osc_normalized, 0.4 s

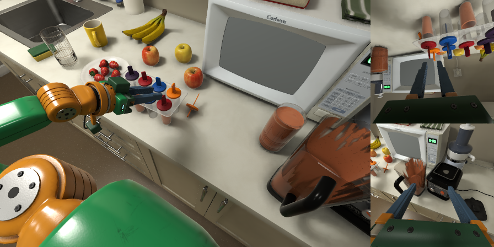R 250 -283 317, 80 27 -54, 29 -95 -4, 80. L 358 305 156, 83 -15 -54, 18 98 1, 24. Camera 110 39 523, 47 31 -82, 55 -84 0

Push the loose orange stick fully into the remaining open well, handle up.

[-0.003, 0.004, 0.001, 0.000, 0.000, 0.000, -1.00, 0.249, -0.119, 0.207, 0.139, 0.252, 0.219, 0.47]
